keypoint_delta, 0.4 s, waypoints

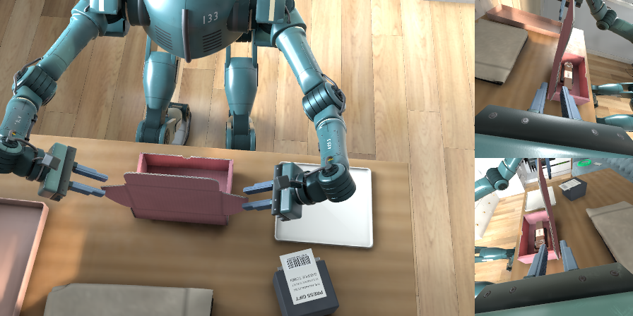R -294 1121 490, 82 57 -7, -7 -2 -100, 26. L 34 1122 459, -81 58 7, 8 -1 100, 26. Base. Camera 1315, 1 90 45, 100 -1 0

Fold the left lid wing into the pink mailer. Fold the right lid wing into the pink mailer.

R521515497500500501501500501 L475515503500501501499499501
